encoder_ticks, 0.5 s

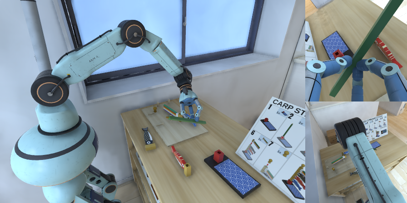R joints -2 52 80 -54 75 -80, 516 -173 168, -23 -79 -57, -50 60 -62, 5, tips 0 -16 146, 5 6 144, -5 6 144. Torso joints 292. Base. Camera 140 -685 606, 30 83 -47, 93 -37 -7
2021,2645,2958,1434,2905,1134,5,0,-16,146,5,6,144,-5,6,144,292,0,0,2048

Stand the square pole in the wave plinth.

2037,2705,2962,1216,2959,937,20,0,8,131,-18,-11,122,19,-11,122,292,0,0,2048
